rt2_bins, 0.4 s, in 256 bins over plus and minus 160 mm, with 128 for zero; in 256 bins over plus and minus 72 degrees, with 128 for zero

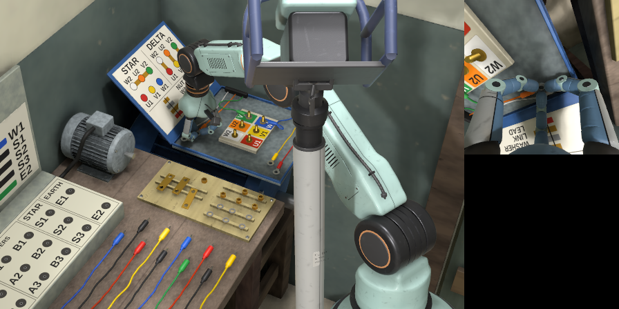R 597 182 18, 5 0 -100, 34 94 2, 12, tips 0 -14 133, 12 7 132, -12 7 132. Base. Camera -847 685 1344, 68 -28 -67, -37 -93 2

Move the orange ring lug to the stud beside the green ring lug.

0 125 91 158 127 130 152 255 128 128 128 128 128 128 128 128 128 128 128 128
